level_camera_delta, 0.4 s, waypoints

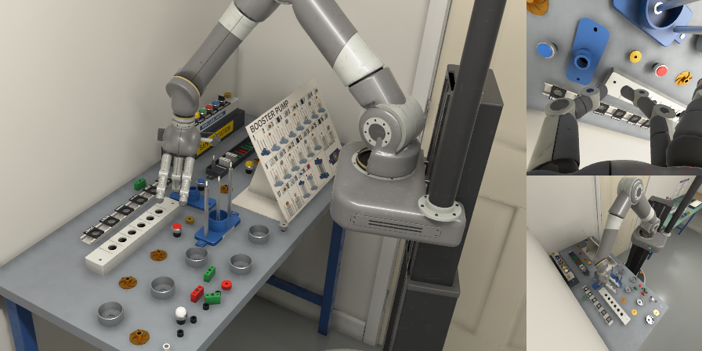R -182 943 1464, -8 99 -8, -4 -8 -100, 21, tips 0 -23 176, 30 125 157, 0 21 178, -30 124 157. Base. Camera 1903, 3 53 85, 100 -6 0

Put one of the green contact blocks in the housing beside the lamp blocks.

R510504359500476503499t500500500i500500500m500500500r500500500 B500500500
